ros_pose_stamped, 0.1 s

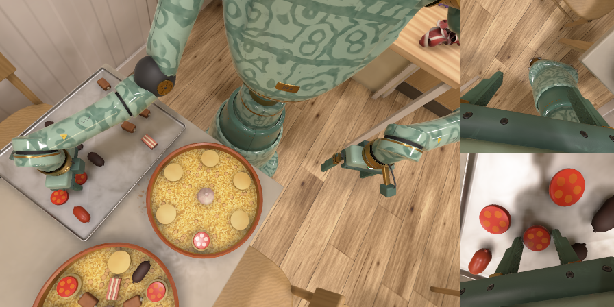R 405 -521 769, 1 0 -100, -97 -22 -1, 50. L 301 217 890, 0 -1 -100, 0 -100 1, 110. Base. Camera 554 -181 1518, -36 10 -93, -12 98 15
right_pose: {position: {x: 0.4050, y: -0.5206, z: 0.7688}, orientation: {x: -0.782, y: 0.623, z: -0.002, w: 0.002}}
right_gripper: {position: 0.0501}
left_pose: {position: {x: 0.3014, y: 0.2172, z: 0.8903}, orientation: {x: 1.000, y: 0.000, z: -0.002, w: 0.003}}
left_gripper: {position: 0.1100}
base: {forward: 0.0000, left: 0.0000, turn_left: 0.000}

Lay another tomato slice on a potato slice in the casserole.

right_pose: {position: {x: 0.4051, y: -0.5206, z: 0.7689}, orientation: {x: -0.782, y: 0.623, z: -0.003, w: 0.002}}
right_gripper: {position: 0.0492}
left_pose: {position: {x: 0.3013, y: 0.2173, z: 0.8903}, orientation: {x: 1.000, y: 0.000, z: -0.002, w: 0.003}}
base: {forward: 0.0002, left: 0.0001, turn_left: 0.000}
